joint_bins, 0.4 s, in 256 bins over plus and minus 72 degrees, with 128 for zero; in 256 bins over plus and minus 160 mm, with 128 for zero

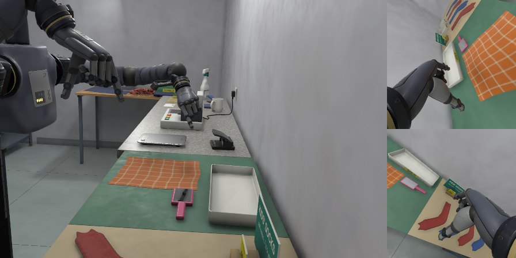R joints 71 81 -29 114 85 -98 29, 436 -404 327, 0 0 -100, 100 0 0, 72, tips 15 -12 123, 16 105 124, 6 44 74, -10 40 67, -22 39 60. L joints 81 44 -74 91 97 -55 -47, 615 125 162, 36 -4 -93, -12 99 -9, 72, tips 15 12 123, 15 -105 124, 6 -44 74, -10 -40 66, -22 -39 60. Torso joints 705. Base. Camera 675 -1093 435, -4 97 -23, 100 5 5

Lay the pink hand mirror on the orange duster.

128 128 128 128 128 128 128 191 128 128 128 128 128 128 128 128 128 128 128 128 128 128 128 126 133 129 115 144 113 107 191 128 128 128 128 128 128 128 128 128 128 128 128 128 128 128 127 128 128 128
